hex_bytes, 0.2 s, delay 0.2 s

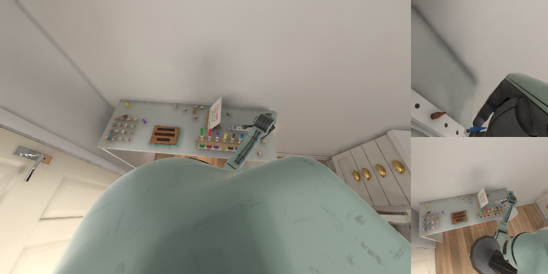R 373 706 446, 43 90 -4, 31 -10 95, 0, tips 19 43 148, 22 68 149, 8 53 79, -13 50 71. Base. Head -33 62. Camera 775, 0 88 47, 100 0 0

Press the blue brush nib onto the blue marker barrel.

8336EA5B685D7FB89FFEA80181A7F68067E17F88018077EB80080A7F3800800800800800
